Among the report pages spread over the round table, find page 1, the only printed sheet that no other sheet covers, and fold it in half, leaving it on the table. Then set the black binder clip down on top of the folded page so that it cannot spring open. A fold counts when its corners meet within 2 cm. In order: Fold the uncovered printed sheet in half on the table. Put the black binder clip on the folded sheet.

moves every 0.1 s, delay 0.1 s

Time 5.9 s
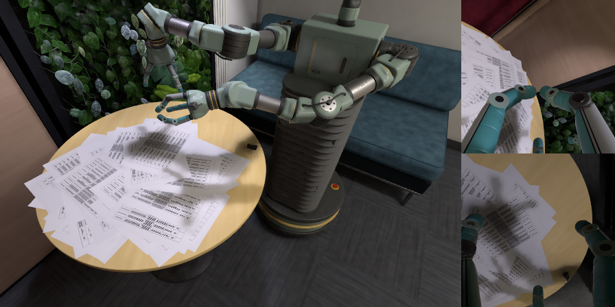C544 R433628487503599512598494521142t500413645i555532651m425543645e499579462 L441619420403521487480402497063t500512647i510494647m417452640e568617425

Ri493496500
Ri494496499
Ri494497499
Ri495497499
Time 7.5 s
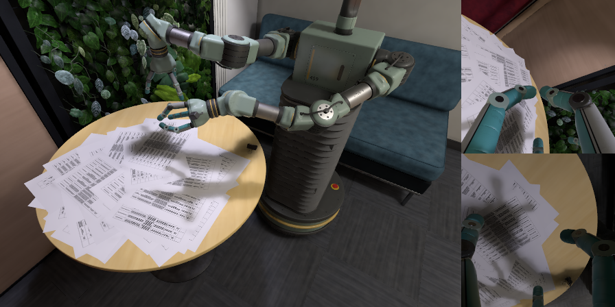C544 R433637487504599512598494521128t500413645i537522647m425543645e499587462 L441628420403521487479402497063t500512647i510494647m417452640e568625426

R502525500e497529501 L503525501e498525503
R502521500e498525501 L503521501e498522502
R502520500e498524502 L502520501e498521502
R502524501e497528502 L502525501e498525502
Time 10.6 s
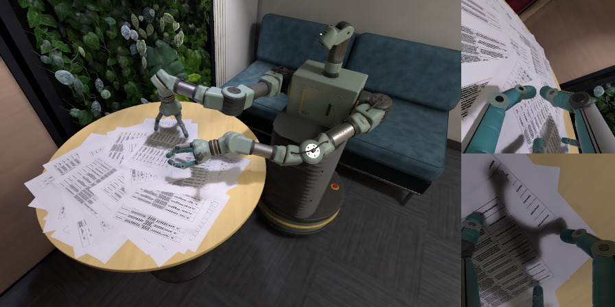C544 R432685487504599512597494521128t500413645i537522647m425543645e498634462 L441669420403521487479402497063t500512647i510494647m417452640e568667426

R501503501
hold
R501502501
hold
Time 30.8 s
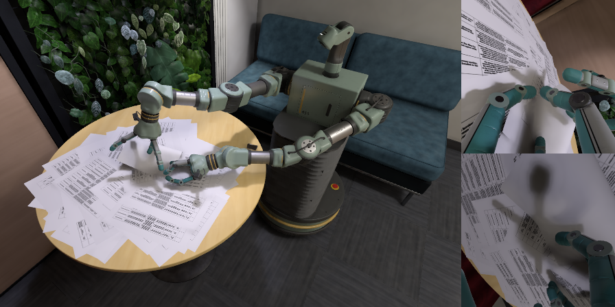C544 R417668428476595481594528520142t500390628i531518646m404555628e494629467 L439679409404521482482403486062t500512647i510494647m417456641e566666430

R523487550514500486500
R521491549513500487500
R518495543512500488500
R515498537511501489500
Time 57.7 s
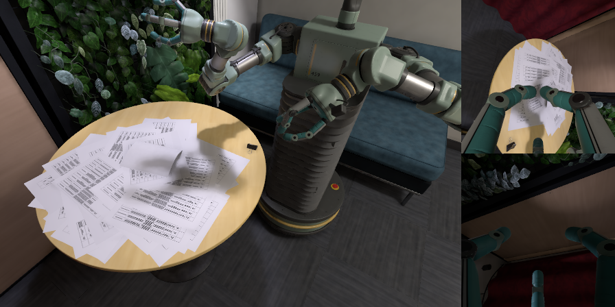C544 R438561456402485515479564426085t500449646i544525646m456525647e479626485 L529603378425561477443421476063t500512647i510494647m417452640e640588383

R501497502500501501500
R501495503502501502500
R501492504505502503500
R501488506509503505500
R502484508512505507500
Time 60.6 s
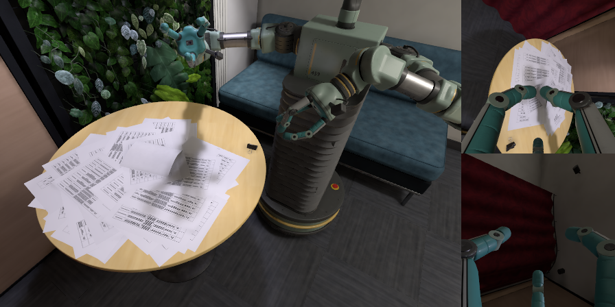C544 R464570426500457410495410543085t500449646i544525646m456525647e464609550 L529602379424561477443421476063t500512647i510494647m417452640e640588383

R492579518535503528500
R493576525534501526500e508493532
R494573530532499524500e508491529
R494567534529497521500e508489527
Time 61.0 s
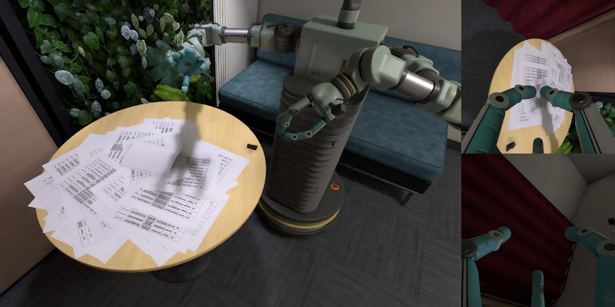C544 R462598432504497400527404504085t500449646i544525646m456525647e467606562 L529602379425561477443421476063t500512647i510494647m417452640e640588383

R495561536527496518500
R496555538525495516500
R497549537522494514500
R498543536520494511500
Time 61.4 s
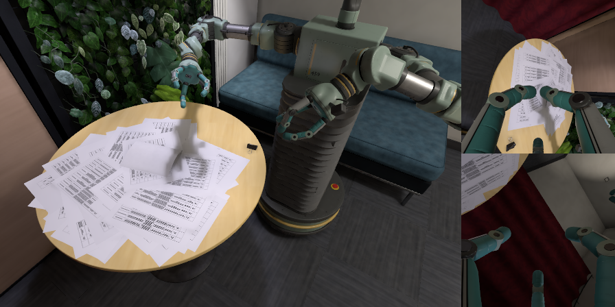C544 R459620444506528404547415477085t500449646i544525646m456525647e471604571 L529602379425561477443421476063t500512647i510494647m417452640e640588383

R499535533517495509500
R500528529514495507500
R501522524511496506500
R501516519509496504500
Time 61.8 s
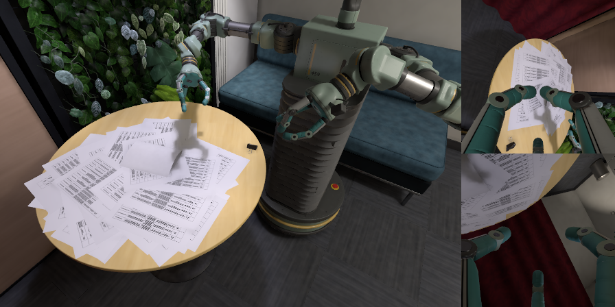C544 R459632454507545411556425466085t500449646i544525646m456525647e473603575 L529602379425561477443421476063t500512647i510494647m417452640e640588383

R501510513506498503500
R501505507
hold
hold
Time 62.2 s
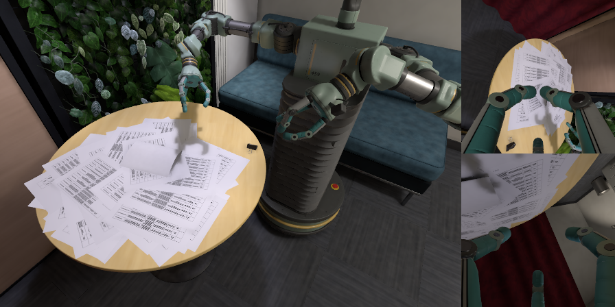C544 R459637459508553415560430462085t500449646i544525646m456525647e474602577 L529602379425561477443421476063t500512647i510494647m417452640e640588383

R502499501
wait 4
R502498500
hold
hold
R503498499501499500500
R512501498504500501500
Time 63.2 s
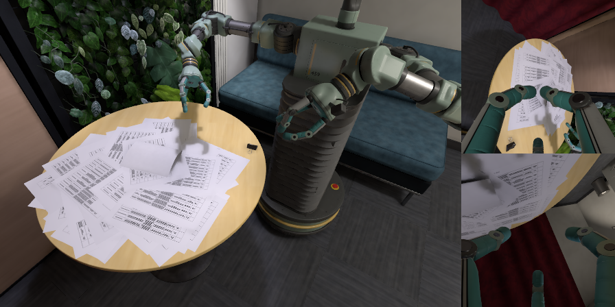C544 R459637460508553415560430462085t500449646i544525646m456525647e474602577 L529602379425561477443421476063t500512647i510494647m417452640e640588383

R524506496509501502500
R540512494514501503500
R551516492518502504500
R557519491520503505500
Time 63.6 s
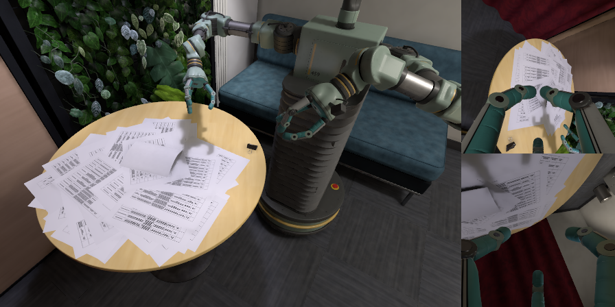C544 R468641458507562422562436454085t500449646i544525646m456525647e472603573 L529602379425561477443421476063t500512647i510494647m417452640e640588383

R559521491520503505500e481508452
R558522491520503505500
R558524492521503505500
R558526493521503505500
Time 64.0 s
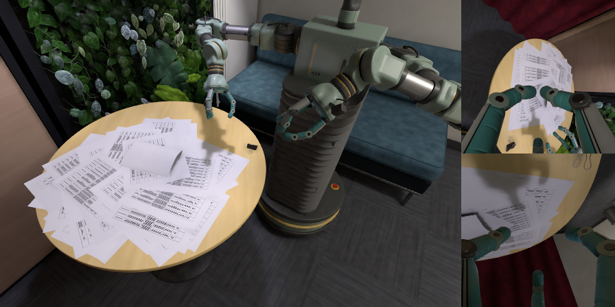C544 R487649456501579439563452439085t500449646i544525646m456525647e465606556 L529602378425561477443421476063t500512647i510494647m417452640e640588383

R557528493521503505500
R553529495521503505500
R548530496521503505500
R541529498519503504500
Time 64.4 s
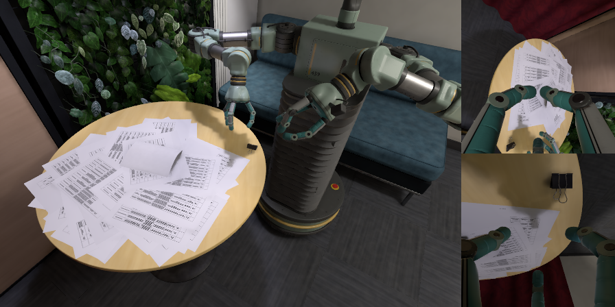C544 R505659454495591460563472428085t500449646i544525646m456525647e463608527 L529602378425561477443421476063t500512647i510494647m417452640e640588383

R533526500515503504500
R524522502510502502500
R516517503
R509511503502500500500
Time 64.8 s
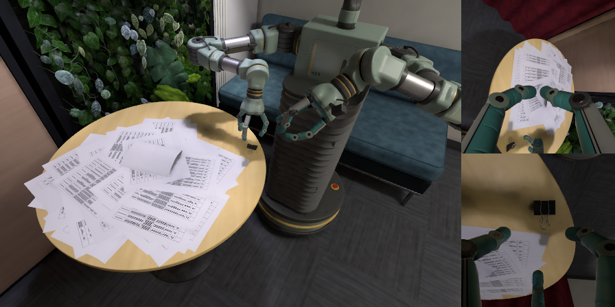C544 R516668454491596475562486423085t500449646i544525646m456525647e465609510 L529602378425561477443421476063t500512647i510494647m417452640e640588383

hold
hold
hold
hold
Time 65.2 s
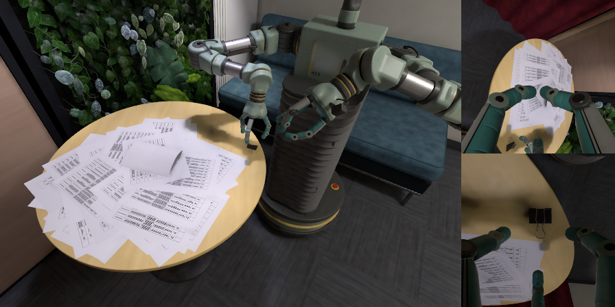C544 R517671454491597476562487423085t500449646i544525646m456525647e466610509 L529602378424561477443421476063t500512647i510494647m417452640e640588383

R502507499
R504516499
R504524498
R504527499
R503526499
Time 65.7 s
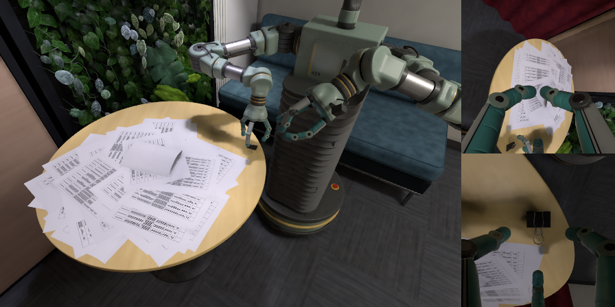C544 R518676454491597477562487423085t500449646i544525646m456525647e467615508 L529602378424561477443421476063t500512647i510494647m417452640e640588383

R503523500
R502517500499500501500
R501512500
R501507501
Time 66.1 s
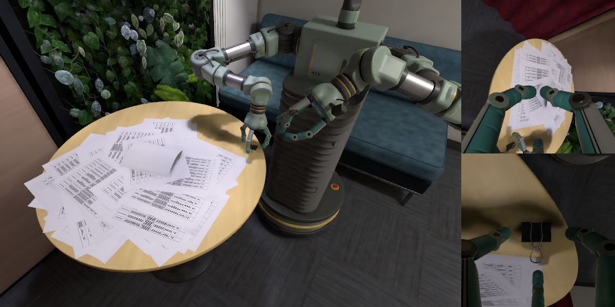C544 R518684453490597476562487423085t500449646i544525646m456525647e468621508 L529602378425561477443421476063t500512647i510494647m417452640e640588383

hold
hold
hold
Ri487493501m488507500
Rt500517500i488493501m485509499
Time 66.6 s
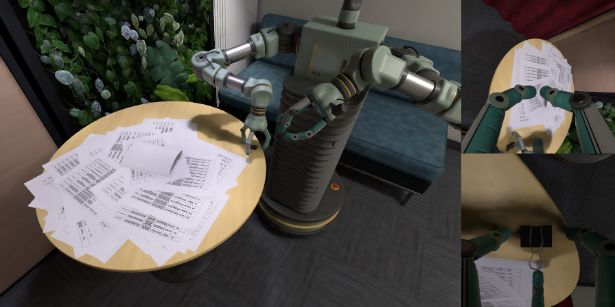C544 R518685453490597476562488423085t500449646i544525646m456525647e468622508 L529602378424561477443421476063t500512647i510494647m417452640e640588383

Rt500519501i488493501m482511497
Ri486491500m484510497
R498500500t500504501i487492499m487507497
Rt500505500m491505498
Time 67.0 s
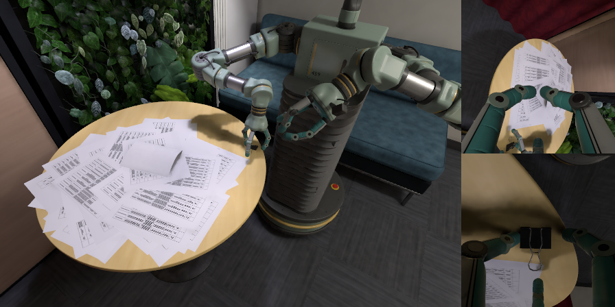C544 R519685453491597476562487423086t500467647i539523649m435537645e468622508 L530602378424561477443421476063t500512647i510494647m417452640e640588383

Rm492505498
Rt500508499m493504498
Rt500507499m494504498
Rt500505499m494504498
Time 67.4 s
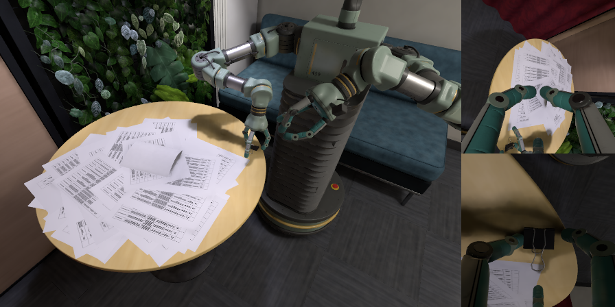C544 R519685453491597476562487423089t500471647i539523649m426543643e468622509 L530602378424561477443421476063t500512647i510494647m417452640e640588383

Rm494503498
Rm494503498
Rm494503497
Rm495503497
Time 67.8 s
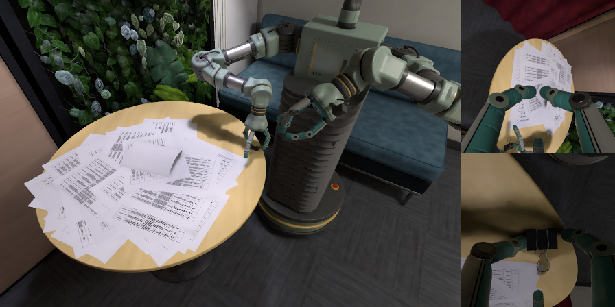C544 R519685453491597476562486423093t500476646i539523649m417548639e468622509 L530602378424561477443421476063t500512647i510494647m417452640e640588383

Rt500481501i488493500m497502498
hold
Rt500482500
Ri488493499
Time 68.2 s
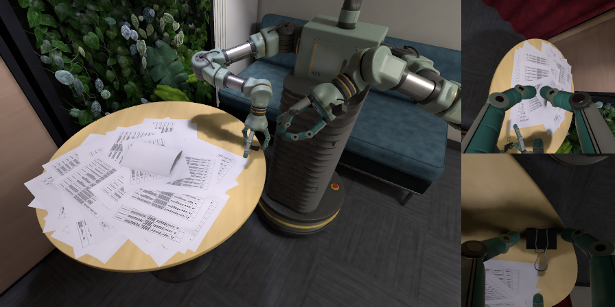C544 R519685454492597476562486423107t500458647i538523650m414549638e468622509 L530602378424561477443421476063t500512647i510494647m417452640e640588383

Rt500496499i489493497
Rt500496499i491494497
Ri493495497
Rt500500499i493496497
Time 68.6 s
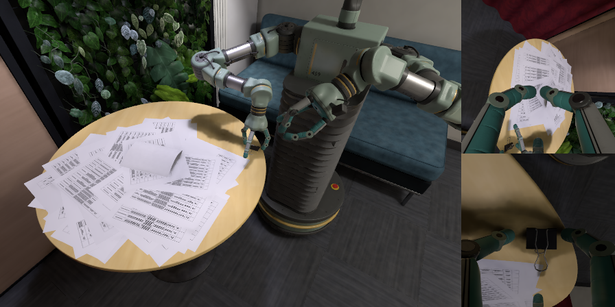C544 R519685453491597476562487423110t500455646i539523649m414549637e468622509 L530602378424561477443421476063t500512647i510494647m417452640e640588383

Rt500504499
Rt500507499i491495498
Rt500510498i489494499
Rt500501501i488493500
Rt500495502i489494501
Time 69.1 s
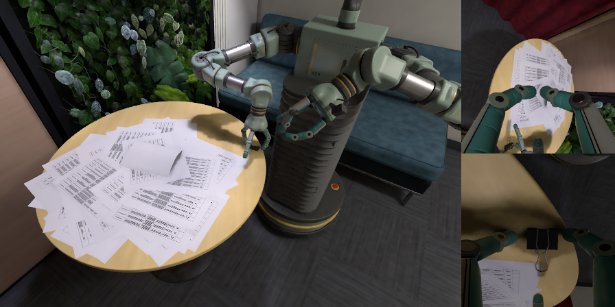C544 R519685453491597476562487423105t500463644i540523648m414549637e468622509 L529602378424561477443421476063t500512647i510494647m417452640e640588383

Ri490494502
Rt500495501i489494501
R498499500
R498498499500501501500i489494499
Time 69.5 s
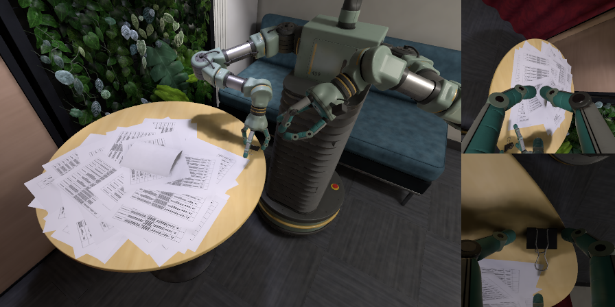C544 R519685454491597476562486423109t500456646i539523650m414549637e468622509 L530602378424561477443421476063t500512647i510494647m417452640e640588383

R500498497500503502500i490494497
R501498494500504502500i493496497
R501499495499504502500i495499497
Ri495502497
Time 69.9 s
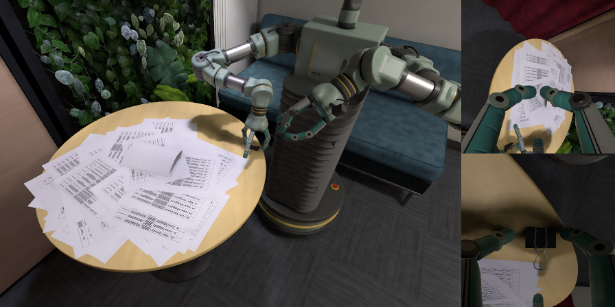C544 R519685453491597477561487422109t500455646i539520649m414549637e468621507 L529602378424561477443421476063t500512647i510494647m417452640e640588383

Ri494503497
Ri494504498
R500498500500500501500i494502500
Ri499500501
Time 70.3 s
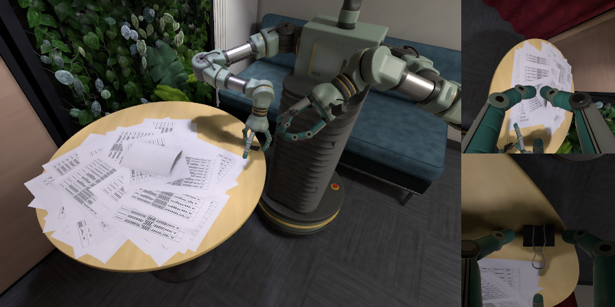C544 R519685452489596476559487420108t500455646i536524646m414549637e469621506 L529602378424561477443421476063t500512647i510494647m417452640e640588383

Ri505498501
Ri506498500
R501499501t500517501i489490500
Ri489491500
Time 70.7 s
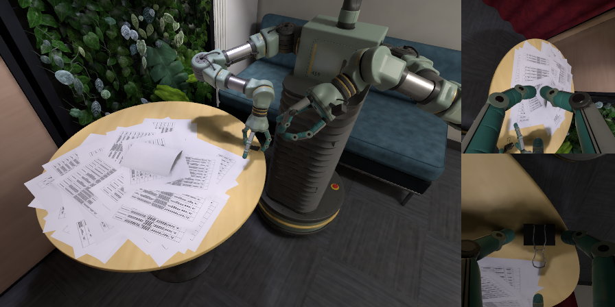C544 R519685452489597476559488420109t500455646i537524647m414549637e469621505 L529602378424561477443421476063t500512647i510494647m417452640e640588383

Rt500517500i489491500
Ri489492499
Rt500506499i490494499
Rt500510497i487492497
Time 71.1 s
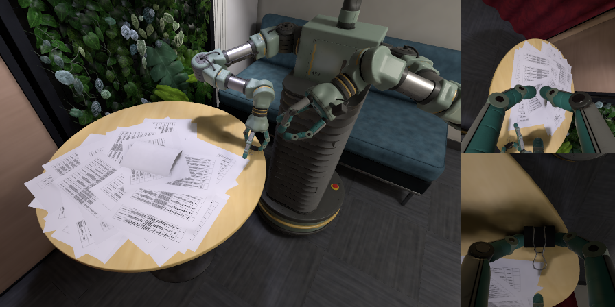C544 R519685452489597476559488420088t500472647i525515648m414549637e469621505 L529602378424561477443421476063t500512647i510494647m417452640e640588383

Rt500514494i486491495
Rt500516493i486488493
Rt500515493i487485493
Ri490481493
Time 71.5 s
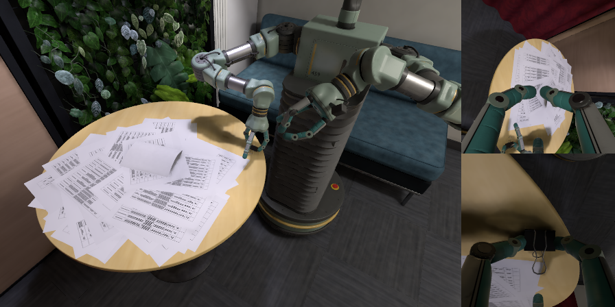C544 R519685452489597476559488420083t500476646i520518648m414549637e469621505 L529602378424561477443421476063t500512647i510494647m417452640e640588383

Rt500512496i491479493
hold
hold
hold
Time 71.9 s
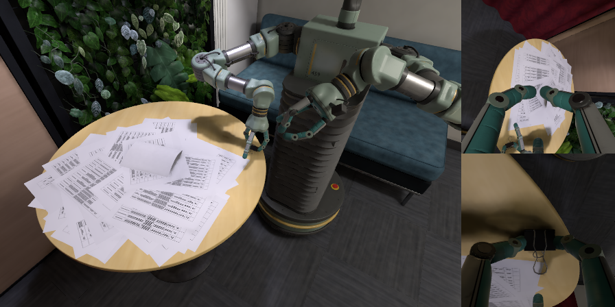C544 R519685452489597476559488420084t500476646i522515648m414549637e469621505 L529602378424561477443421476063t500512647i510494647m417452640e640588383

hold
R500499501
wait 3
R498487500500501500500
R493475499500503500500
